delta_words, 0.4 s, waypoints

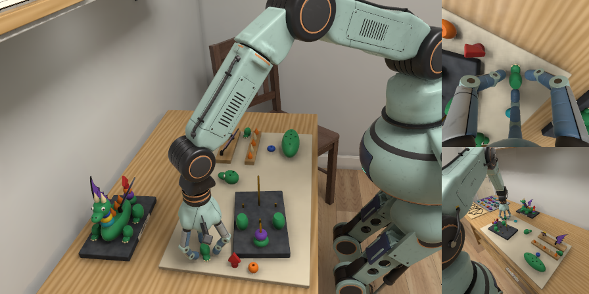R -91 651 592, 0 100 0, -96 0 28, 38, tips 0 -27 147, 23 14 146, -24 13 147. Base. Camera 684, -4 54 84, 100 8 0

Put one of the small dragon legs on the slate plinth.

R right 0 close 14t500509500i495497500m507497500 B500500500
